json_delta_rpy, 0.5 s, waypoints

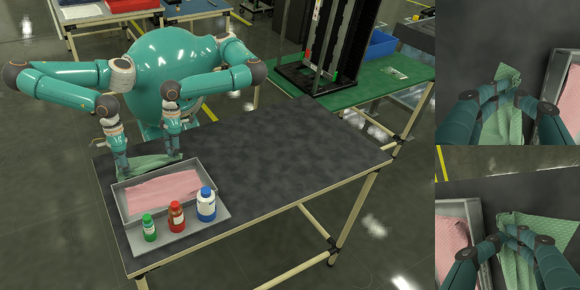R 391 -352 32, 21 -2 -98, -97 8 -21, 0, tips 0 -8 147, 12 5 148, -12 5 148. L 386 -172 30, 13 -12 -98, 99 -9 14, 0, tips 0 7 146, 12 -6 147, -12 -3 148. Base. Camera 1188 -483 798, -64 40 -66, 52 85 1

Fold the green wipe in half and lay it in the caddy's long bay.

{"right": {"position": {"x": -0.1, "y": -0.1, "z": 0.7}, "grip": 0.26, "thumb": {"thumb_x": 0.0, "thumb_y": -17.1, "thumb_z": -1.7}, "index": {"index_x": 0.0, "index_y": 19.9, "index_z": -1.7}, "middle": {"middle_x": 0.0, "middle_y": 18.9, "middle_z": -1.7}}, "left": {"position": {"x": 7.9, "y": -0.6, "z": 3.1}, "rotation": {"roll": 0.1, "pitch": 1.0, "yaw": 0.0}, "grip": 0.25, "thumb": {"thumb_x": 0.0, "thumb_y": 17.3, "thumb_z": -1.3}, "index": {"index_x": 0.0, "index_y": -17.4, "index_z": -1.2}, "middle": {"middle_x": 0.0, "middle_y": -20.0, "middle_z": -1.2}}, "base": {"forward": 0.0, "left": 0.1, "turn_left": 0.0}}
